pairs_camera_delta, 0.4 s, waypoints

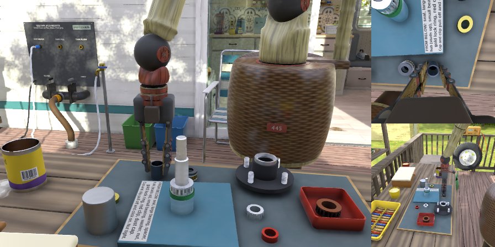R -73 103 760, 0 94 34, -100 -2 7, 34. Camera 400, -1 -94 -34

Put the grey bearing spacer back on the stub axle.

position x=+20 y=-116 z=-96 grip=-6
